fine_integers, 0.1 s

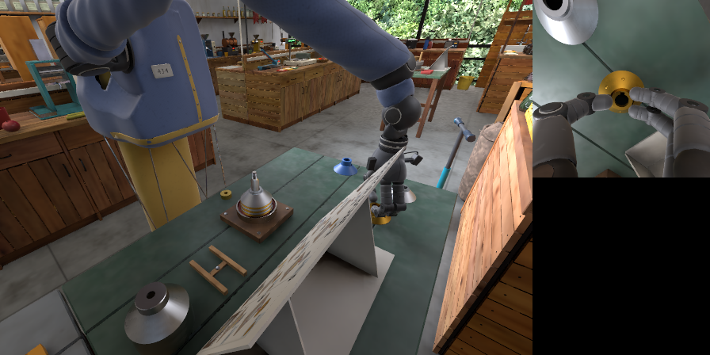R 896 51 27, 0 0 -100, 64 -77 0, 24, tips 0 -24 158, 15 21 160, -15 23 160. Base. Camera 977 -547 452, -53 67 -52, 80 60 -3
89554,5111,2709,29548,10630,-45,2383,0,-2437,15804,1517,2139,15971,-1517,2254,15979,0,0,0

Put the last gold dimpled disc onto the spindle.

89564,5081,2797,29549,10629,-52,852,0,-1930,15626,1517,1739,15871,-1517,1742,15849,1,0,3
